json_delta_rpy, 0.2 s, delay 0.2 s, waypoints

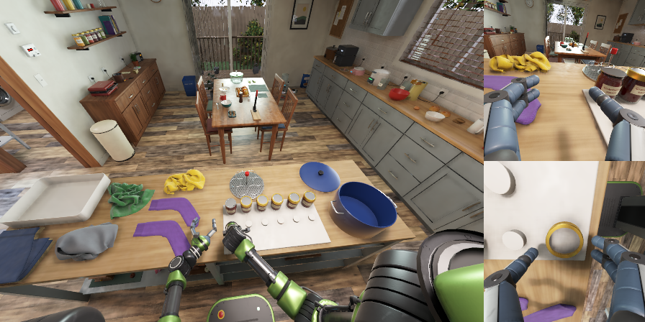R 416 2 926, 0 0 -100, -100 -10 0, 82, tips 0 -50 146, 12 49 147, -12 49 147. L 513 148 977, 99 -11 -13, -11 -99 0, 76, tips 0 47 145, 12 -46 147, -12 -46 146. Base. Camera 112 -9 1834, 70 -8 -71, -11 -99 0

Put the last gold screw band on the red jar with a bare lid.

{"right": {"position": {"x": 1.4, "y": 0.5, "z": -26.1}, "rotation": {"roll": 0.3, "pitch": 0.0, "yaw": 0.1}, "thumb": {"thumb_x": 0.0, "thumb_y": -0.3, "thumb_z": 0.0}, "index": {"index_x": 0.0, "index_y": 0.3, "index_z": 0.0}, "middle": {"middle_x": 0.0, "middle_y": 0.3, "middle_z": 0.0}}, "left": {"position": {"x": 0.0, "y": 0.2, "z": 0.0}, "thumb": {"thumb_x": 0.0, "thumb_y": 0.7, "thumb_z": 0.2}, "index": {"index_x": 0.0, "index_y": -0.4, "index_z": 0.9}, "middle": {"middle_x": 0.0, "middle_y": -0.7, "middle_z": 0.9}}, "base": {"forward": 0.0, "left": 0.4, "turn_left": 0.0}}
